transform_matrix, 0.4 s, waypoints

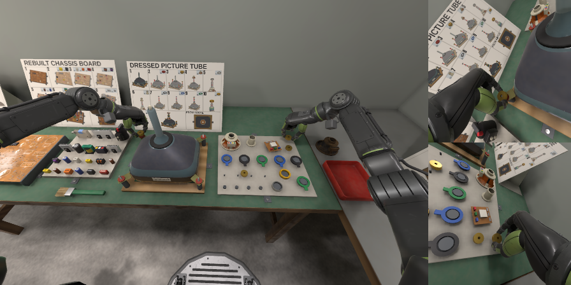R 599 -303 37, 1 1 -100, 46 89 1, 10, tips 15 29 124, 15 63 126, 6 44 67, -9 40 60, -21 39 54. L 567 316 76, 1 1 -100, -77 64 0, 11, tips 15 -28 124, 15 -62 125, 7 -45 63, -10 -42 56, -22 -42 51. Base. Head 2 47. Camera 102 2 524, 68 2 -73, 3 -100 0
right matrix: -0.885 0.465 0.008 0.599 0.465 0.885 0.008 -0.303 -0.003 0.010 -1.000 0.037; gripper: 0.010; thumb: 0.015 0.029 0.124; index: 0.015 0.063 0.126; middle: 0.006 0.044 0.067; ring: -0.009 0.040 0.060; little: -0.021 0.039 0.054
left matrix: -0.644 -0.765 0.007 0.567 -0.765 0.644 0.010 0.316 -0.012 0.001 -1.000 0.076; gripper: 0.011; thumb: 0.015 -0.028 0.124; index: 0.015 -0.062 0.125; middle: 0.007 -0.045 0.063; ring: -0.010 -0.042 0.056; little: -0.022 -0.042 0.051
base: 0.000 0.000 0.000
head: 0.031 0.821

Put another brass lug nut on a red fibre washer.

right matrix: -0.936 0.351 0.008 0.597 0.351 0.936 0.006 -0.265 -0.006 0.008 -1.000 0.101; gripper: 0.000; thumb: 0.016 0.044 0.120; index: 0.017 0.049 0.121; middle: 0.006 0.044 0.065; ring: -0.010 0.041 0.058; little: -0.021 0.041 0.052
left matrix: -0.643 -0.765 0.008 0.568 -0.765 0.644 0.010 0.316 -0.012 0.000 -1.000 0.075; gripper: 0.000; thumb: 0.017 -0.043 0.120; index: 0.017 -0.049 0.121; middle: 0.007 -0.045 0.062; ring: -0.011 -0.042 0.056; little: -0.021 -0.042 0.051
